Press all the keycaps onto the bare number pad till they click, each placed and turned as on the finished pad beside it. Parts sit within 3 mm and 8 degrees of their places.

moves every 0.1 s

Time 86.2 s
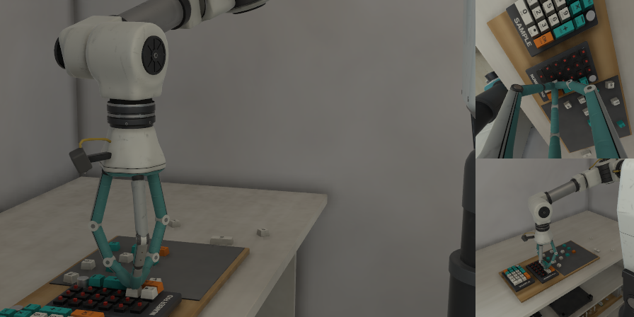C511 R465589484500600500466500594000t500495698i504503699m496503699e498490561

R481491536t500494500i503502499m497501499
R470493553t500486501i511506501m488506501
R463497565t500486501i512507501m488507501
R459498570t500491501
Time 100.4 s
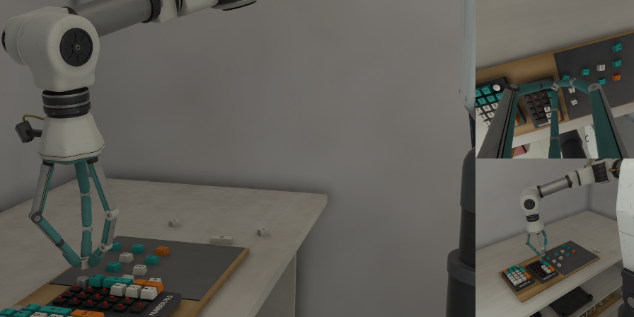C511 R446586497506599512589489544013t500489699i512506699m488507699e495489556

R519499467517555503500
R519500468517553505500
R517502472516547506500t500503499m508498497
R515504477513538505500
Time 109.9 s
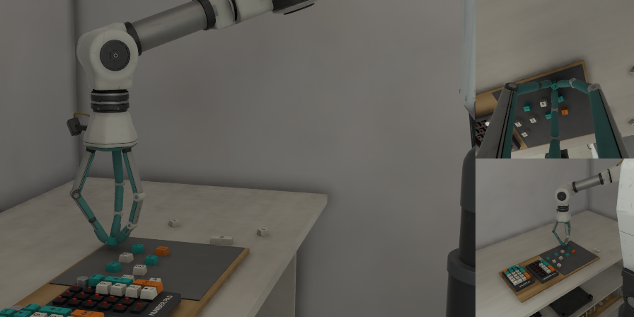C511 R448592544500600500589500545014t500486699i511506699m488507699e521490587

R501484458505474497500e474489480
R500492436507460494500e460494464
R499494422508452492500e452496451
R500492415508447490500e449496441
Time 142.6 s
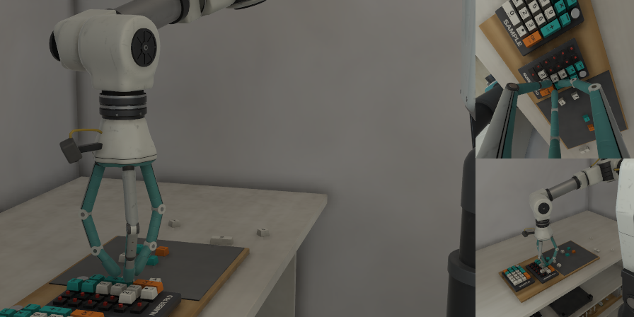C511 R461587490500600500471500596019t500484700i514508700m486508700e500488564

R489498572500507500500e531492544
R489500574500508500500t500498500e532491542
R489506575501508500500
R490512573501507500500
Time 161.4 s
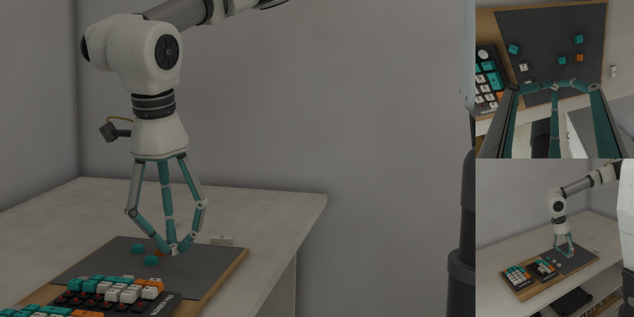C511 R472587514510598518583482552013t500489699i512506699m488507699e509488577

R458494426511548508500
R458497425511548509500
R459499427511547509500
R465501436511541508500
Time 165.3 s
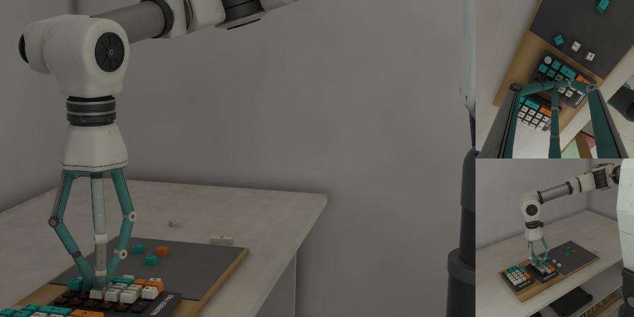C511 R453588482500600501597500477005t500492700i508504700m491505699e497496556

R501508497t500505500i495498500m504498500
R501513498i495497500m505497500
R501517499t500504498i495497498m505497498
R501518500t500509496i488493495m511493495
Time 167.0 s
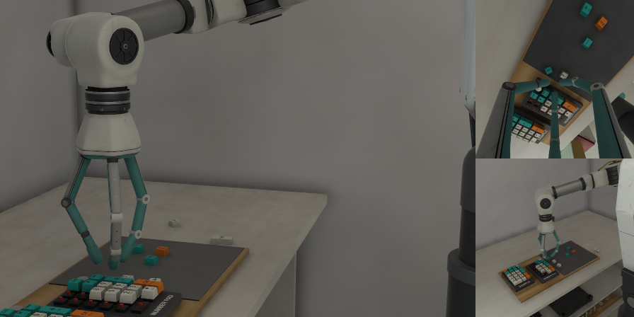C511 R455587503500600500598500479025t500481699i516509700m484510699e506495570

R507505570500497500500e535492542
R506511570
R506511570501497500500
R506508568
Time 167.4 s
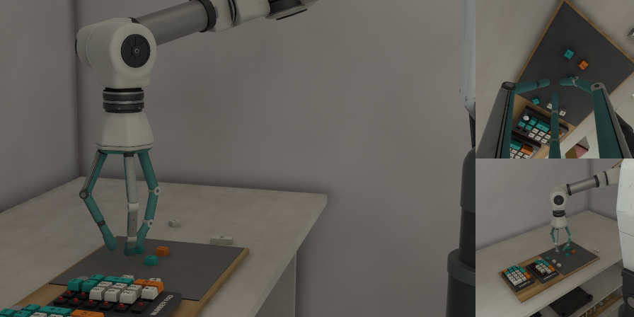C511 R456590526500600500598500482026t500480699i517510700m483510699e517493583

R506506560501498500500
R505505549
R503504531
hold
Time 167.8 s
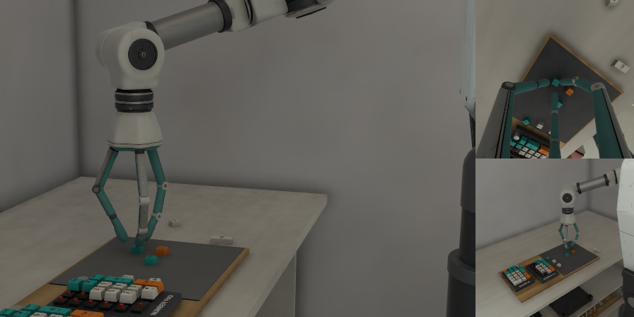C511 R458592541500600500599500484026t500480699i517510700m483510699e526492591

hold
hold
hold
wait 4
R501504498
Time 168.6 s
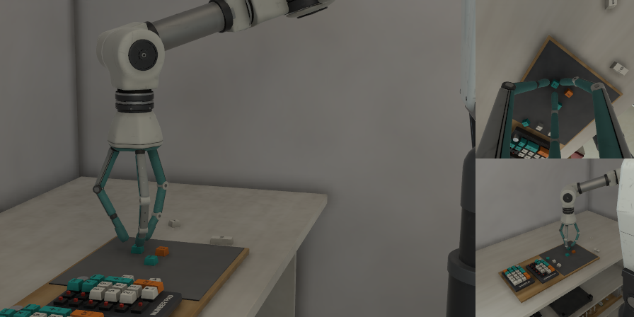C511 R458592542500600500599500483026t500480699i517510700m483510699e527492591

R501508498499500500500
R501509498
R500507498
hold
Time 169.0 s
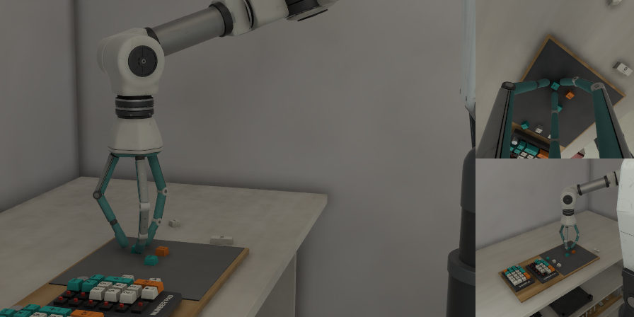C511 R457595542500600499599500483026t500480699i517510700m483510699e526493590

hold
R501500499
Rt500502500i497499500m502499500
Rt500505500i495498500m504497500
Ri495497500
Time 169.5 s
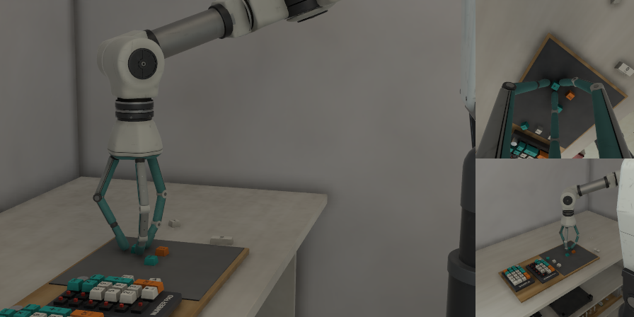C511 R457596542500600499599500483022t500483699i515509700m485509699e526493590

Rt500505500i496498500m504497500
Rt500502499i496497498m504498498
Rt500503498i493496497m507497497
hold
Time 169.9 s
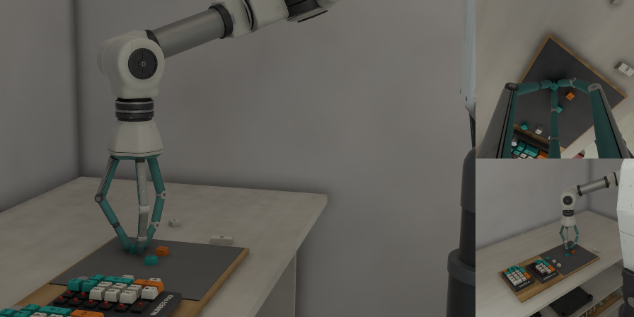C511 R458596542500600499599500483015t500486699i512506699m487506699e526493590

Rt500505499i492497498m507497498
hold
hold
Rm507496498
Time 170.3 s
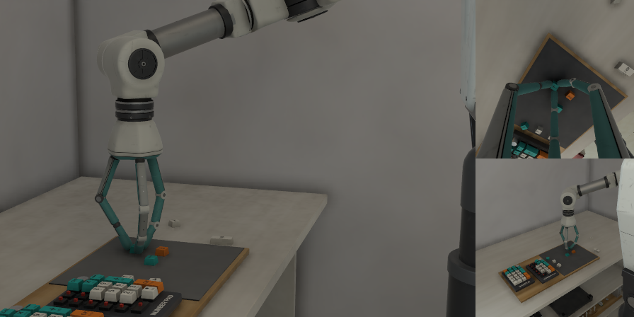C511 R458596542500600499599500483014t500488699i512506699m487507699e526493590

Rm508496498
hold
R501492499
R501480499
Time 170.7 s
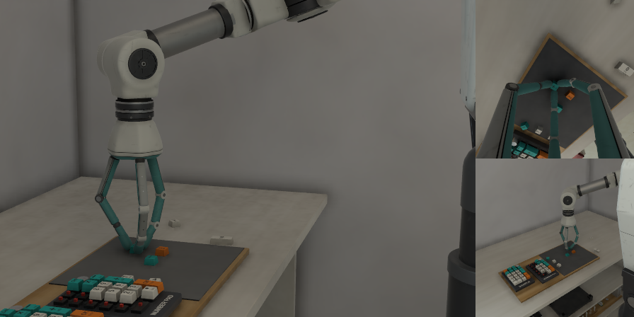C511 R458596542500600499599500483014t500488699i512506699m487506699e526493590

R499475490502500500500
R497480473504501499500
R493489454507501497500
R490495439510501496500e451501458
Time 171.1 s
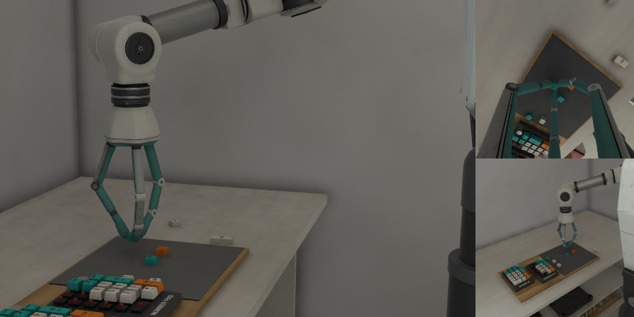C511 R457589536501600503599500483014t500488699i512506699m487506699e522491588

R489494431512502496500e444500447
R489490427512502497500e444498440
R488489426512502497500
R489492426512502497500
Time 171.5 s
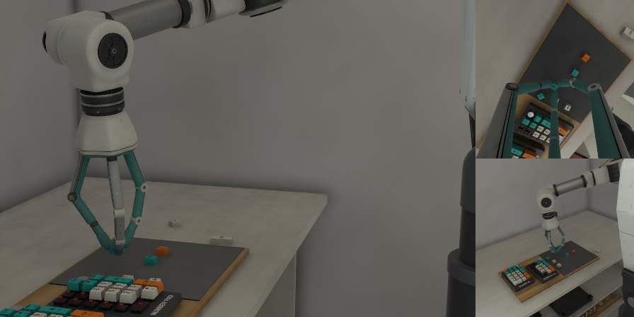C511 R453587514505599515598498481014t500488699i512506699m487506699e504491569

R489495426512502497500
R489498426512502497500
R490500432511502497500
R492503442509502498500
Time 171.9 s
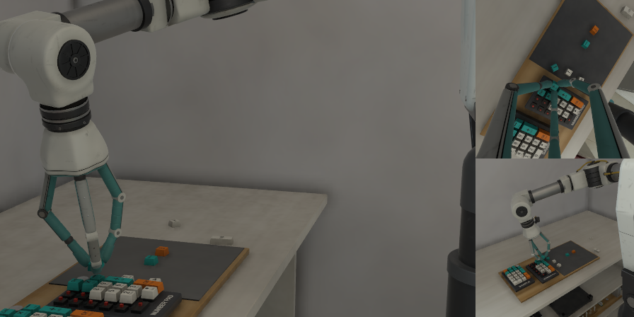C511 R450586492510596528598497478014t500488699i512506699m487506699e491493543

R495504458507501499500
R498503476
R499501489
Ri492497497m508498497
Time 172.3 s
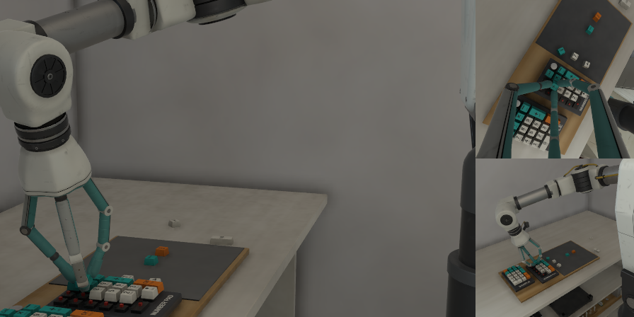C511 R448588482511594534597497477014t500488699i512506699m487506699e488494529

hold
hold
hold
hold
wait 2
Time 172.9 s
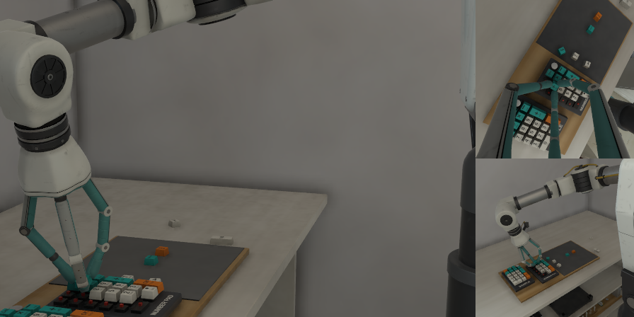C511 R448588482511594534597497477014t500488699i512506699m487507699e488494529

R500503499500501499500
R500507499500502499500
R500508498
R500507498
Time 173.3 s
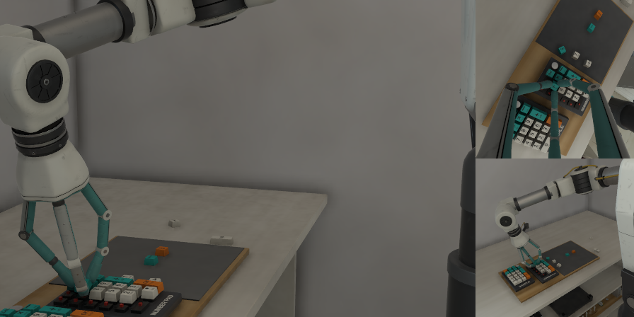C511 R448589482512594533597496476014t500488699i512506699m487507699e488495528

R500504499504501499500
R501502499507501498500t500502499i494498498m506497498
R501501498507500498500t500501500i498499500m502499500
R501500499505500499500t500499500i501500500m500501500
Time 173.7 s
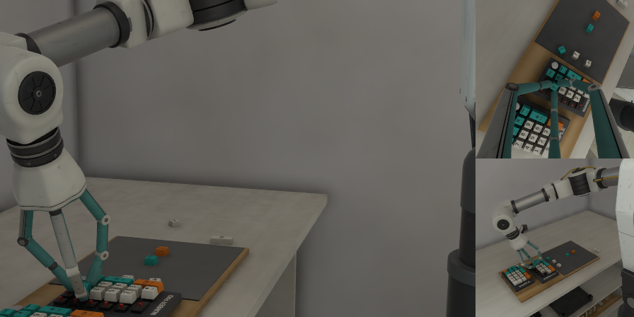C511 R448590482514591538597496475014t500487699i512506699m487506699e487496523

Rt500499500i501501500m499501500
Rt500498500i502501500m498501500
Rt500497500i502502500m498502500
Ri503502500m497502500
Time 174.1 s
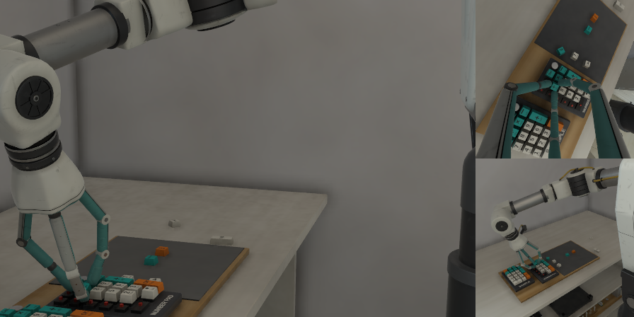C511 R448591482514591540597496475018t500485699i514508700m486507699e487496522

Ri502501500
hold
Rm497502501
hold
hold
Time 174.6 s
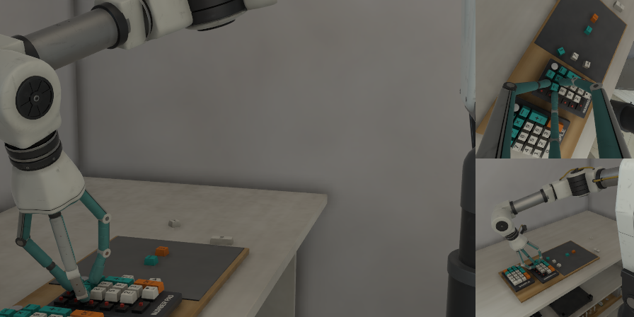C511 R448591482514591540597496475022t500483699i516509700m485509699e487496522

R501493499m497502501
R501488500498500501500t500501501i497499500m499500501
R502487502488498503500t500503501i495498500m506497501
R503491505477495506500t500504501m509495500
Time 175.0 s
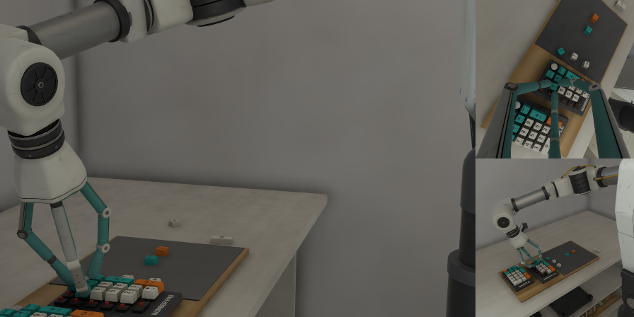C511 R448588482512593534597496476017t500485700i512507700m486508700e487495526

R504495508468493509500t500505500i495497500m505498500
R505497509466492511500t500502499i499499499m501499499
R504498506475494509500t500506498i493496498m506496498
R503499502486497505500t500502500i498499500m502499500
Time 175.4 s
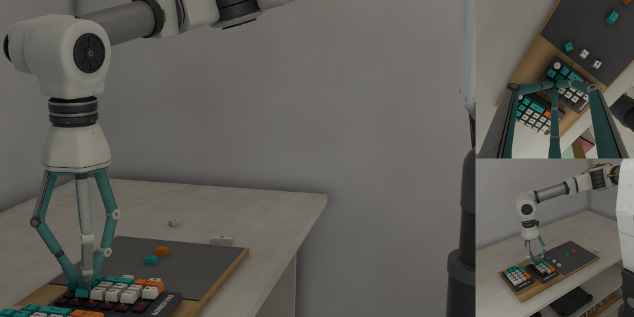C511 R448588483500600503599500485004t500491698i507504698m492504698e495496552

R501501498t500503499i496498499m504498499
R501503497498500500500t500507498i491495497m508495497
R500503498t500500501i501500501m499500501
R501501499500501500500
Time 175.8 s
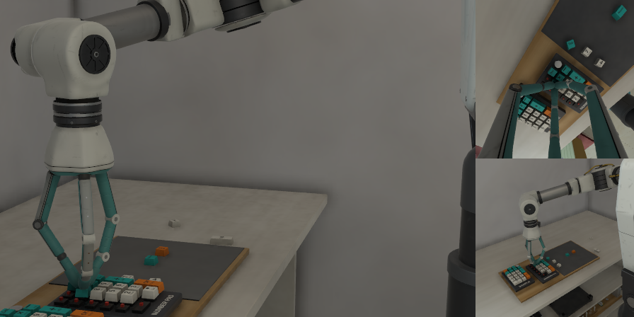C511 R448589482500600500599500485001t500493699i505503699m494503699e497497555

R501500500500505500500
R501500500500510500500t500499500i502502501
R500501500500514500500i502502501m498501501
R501501500501516500500i503502501m498502501
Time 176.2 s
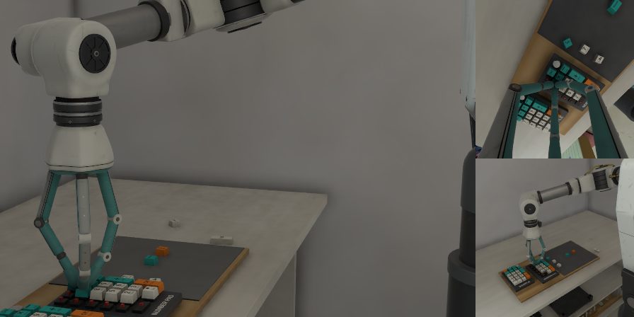C511 R448589482500600499597500475003t500491699i506504699m494504699e497498555

R501501500501512500500
R501500499
R501497499
R501494499500501500500t500497500i505503501m495503501
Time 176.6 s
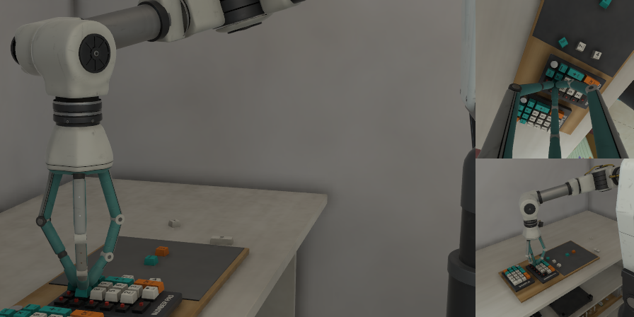C511 R448588483500600500594500467005t500491699i508505700m492505700e497498555

R501493499t500496500i507503501m493503501
Ri503501500m497502500
R501496499m500500499
Rt500497500i500500499m499500499
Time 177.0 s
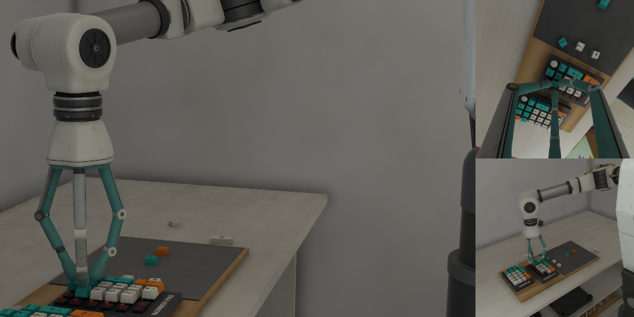C511 R448587483500600500594500467014t500487699i512507700m488507700e497497555

Rt500494500i504503500m496502500
Ri504503500
Ri503502500m497502500
hold
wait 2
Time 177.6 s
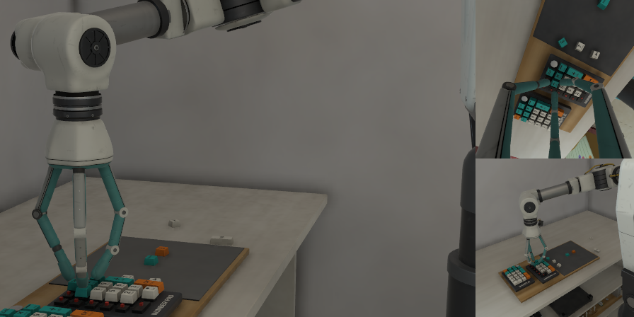C511 R448587483500600500594500467024t500481700i516509700m484509699e497497555

hold
Rt500505500i496497500m504498500
hold
R501500499t500505500i496497500m504498500
R501501499t500505500i495498500m504497500
